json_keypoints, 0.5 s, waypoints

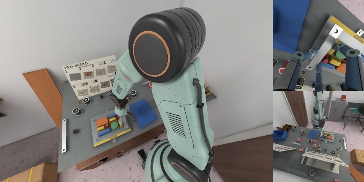R 321 151 889, 0 2 -100, 3 100 2, 53, tips 0 -11 147, 39 25 147, -39 25 147. Base. Head -25 52. Camera 41 178 1521, 56 -26 -79, -42 -91 0
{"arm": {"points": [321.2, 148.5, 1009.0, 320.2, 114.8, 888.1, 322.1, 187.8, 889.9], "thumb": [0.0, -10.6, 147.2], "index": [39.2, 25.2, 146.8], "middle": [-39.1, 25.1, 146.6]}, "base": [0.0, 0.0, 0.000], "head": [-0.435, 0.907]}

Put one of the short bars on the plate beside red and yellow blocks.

{"arm": {"points": [321.1, 149.8, 1008.9, 319.9, 103.3, 887.7, 322.4, 202.1, 890.2], "thumb": [0.0, -9.9, 147.3], "index": [57.0, 34.7, 146.0], "middle": [-57.0, 34.6, 145.7]}, "base": [0.0, 0.2, 0.000], "head": [-0.436, 0.905]}
